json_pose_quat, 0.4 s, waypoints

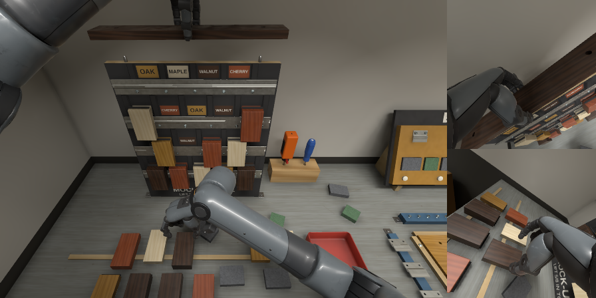R 448 119 99, -7 0 -100, 14 99 -1, 38, tips 17 9 124, 27 83 125, 6 44 75, -13 40 66. L 661 74 579, 0 0 -100, -100 0 0, 52, tips 17 -11 123, 27 -80 125, 6 -80 125, -16 -81 121. Base. Head 0 40. Camera 136 0 676, 77 0 -64, 0 -100 0
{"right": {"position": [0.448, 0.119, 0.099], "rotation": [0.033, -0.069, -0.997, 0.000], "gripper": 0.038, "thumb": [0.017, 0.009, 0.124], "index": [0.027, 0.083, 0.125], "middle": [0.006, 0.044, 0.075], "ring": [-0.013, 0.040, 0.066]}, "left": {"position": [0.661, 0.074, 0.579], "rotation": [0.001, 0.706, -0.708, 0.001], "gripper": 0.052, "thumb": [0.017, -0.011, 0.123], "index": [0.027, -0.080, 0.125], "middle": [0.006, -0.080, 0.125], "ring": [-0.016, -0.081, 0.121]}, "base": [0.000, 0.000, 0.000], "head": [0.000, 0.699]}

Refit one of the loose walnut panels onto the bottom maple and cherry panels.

{"right": {"position": [0.441, 0.123, 0.064], "rotation": [0.072, -0.069, -0.995, 0.003], "thumb": [0.016, 0.008, 0.124], "middle": [0.006, 0.044, 0.074], "ring": [-0.013, 0.040, 0.067]}, "left": {"position": [0.660, 0.074, 0.580], "gripper": 0.037, "thumb": [0.020, -0.038, 0.118], "index": [0.028, -0.065, 0.123], "middle": [0.005, -0.071, 0.124], "ring": [-0.019, -0.076, 0.120]}, "base": [0.000, 0.000, -0.001], "head": [-0.008, 0.688]}
